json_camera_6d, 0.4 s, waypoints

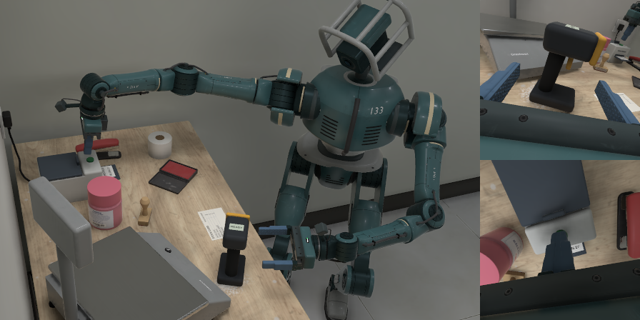R -444 -30 1684, -23 81 54, -30 -59 75, 0. L 64 223 1476, -100 -1 -7, -5 -59 80, 110. Camera 1890, 9 -81 -58
{"right": {"position": [-0.444, -0.030, 1.684], "rotation": [-0.925, -0.014, -0.379, -0.300, -0.586, 0.753], "gripper": 0.000}, "left": {"position": [0.064, 0.223, 1.476], "rotation": [0.047, -0.806, -0.590, -0.050, -0.591, 0.805], "gripper": 0.110}}

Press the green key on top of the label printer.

{"right": {"position": [-0.444, -0.031, 1.685], "rotation": [-0.925, -0.014, -0.379, -0.300, -0.586, 0.753], "gripper": 0.001}, "left": {"position": [0.064, 0.223, 1.476], "rotation": [0.047, -0.806, -0.590, -0.050, -0.592, 0.805], "gripper": 0.110}}
